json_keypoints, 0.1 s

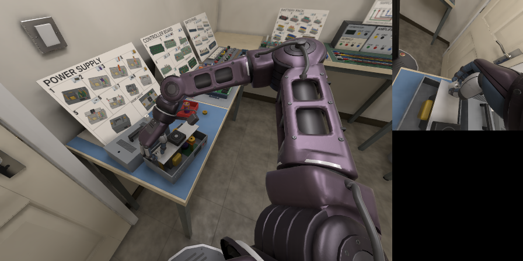R 408 -79 108, 0 0 -100, -16 99 0, 14, tips 13 25 105, 20 51 105, 6 52 106, -8 36 47, -18 35 43. Base. Head -31 46. Camera 120 -44 481, 60 -36 -72, -51 -86 0
{"arm": {"points": [408.0, -78.5, 227.9, 410.8, -95.4, 107.9, 405.2, -61.8, 107.9], "thumb": [13.3, 25.0, 104.7], "index": [19.9, 51.2, 105.1], "middle": [5.6, 52.1, 105.6], "ring": [-8.2, 36.2, 46.7], "little": [-18.3, 34.7, 42.6]}, "base": [0.0, 0.0, 0.000], "head": [-0.537, 0.798]}

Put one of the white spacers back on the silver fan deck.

{"arm": {"points": [409.3, -78.7, 242.5, 413.1, -101.4, 122.5, 405.6, -56.1, 122.4], "thumb": [12.3, 18.0, 104.7], "index": [19.9, 58.2, 105.1], "middle": [5.6, 60.1, 105.6], "ring": [-8.2, 35.2, 50.7], "little": [-18.3, 34.7, 44.6]}, "base": [-0.1, 0.2, 0.000]}
